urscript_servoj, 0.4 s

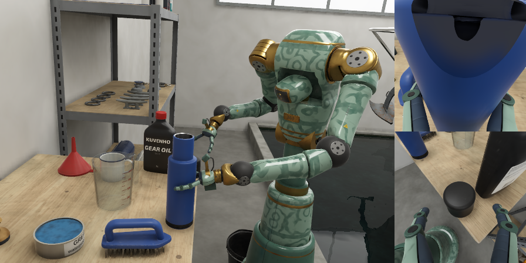R joints -46 11 26 129 -131 42 -121, 223 -276 96, 76 11 -64, 14 -99 0, 83, tips 0 -48 96, 0 49 96. L joints 35 12 -56 65 -131 0 -104, 509 -58 128, 74 -65 -17, -66 -75 0, 82, tips 0 50 96, 0 -43 97. Torso joints 573. Camera 1040 547 520, -67 -68 -30, -73 68 6
servoj([-0.7982, 0.1885, 0.4460, 2.2585, -2.2926, 0.7281, -2.1130]) # right
rq_move(0) # right
set_thumb([0.000, -0.048, 0.096]) # right
set_index([0.000, 0.049, 0.096]) # right
servoj([0.6168, 0.2067, -0.9773, 1.1353, -2.2788, -0.0081, -1.8201]) # left
rq_move(3) # left
set_thumb([0.000, 0.050, 0.096]) # left
set_index([0.000, -0.043, 0.097]) # left
set_torso([0.573])

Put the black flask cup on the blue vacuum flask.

servoj([-0.8016, 0.1646, 0.4299, 2.2524, -2.3182, 0.7156, -2.1179]) # right
rq_move(1) # right
set_thumb([0.000, -0.048, 0.097]) # right
set_index([0.000, 0.049, 0.097]) # right
servoj([0.6131, 0.2068, -0.9713, 1.1403, -2.2816, -0.0034, -1.8231]) # left
rq_move(26) # left
set_thumb([0.000, 0.049, 0.096]) # left
set_index([0.000, -0.038, 0.097]) # left
